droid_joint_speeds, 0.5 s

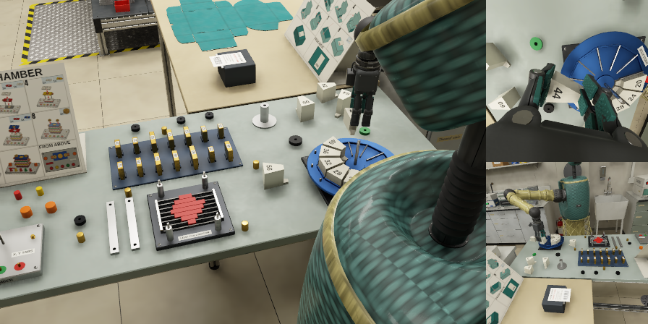R joints 129 70 45 113 99 79 -15, 641 -447 132, -1 0 -100, -78 62 0, 52. Torso joints 649. Base. Camera -159 391 899, 66 -39 -64, -51 -86 -1

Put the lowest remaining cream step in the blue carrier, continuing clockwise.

[0.00, -0.03, 0.02, 0.16, -0.02, -0.02, -0.51, 0.62, 0.000, 0.000, 0.000, 0.000]
